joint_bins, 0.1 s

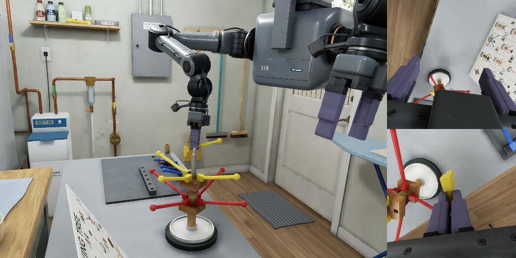R joints 94 37 -112 126 -65 -18 47, 383 -128 239, 16 10 -98, -77 -60 -19, 8. L joints 135 55 -137 94 -72 24 -155, 522 413 434, 12 -10 -99, 98 -15 14, 94. Torso joints 781. Base. Camera 1037 610 550, -64 -73 -24, -76 65 4

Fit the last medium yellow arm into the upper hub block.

133 120 131 120 131 143 95 1 129 128 128 128 127 129 128 255 125 128 128 128
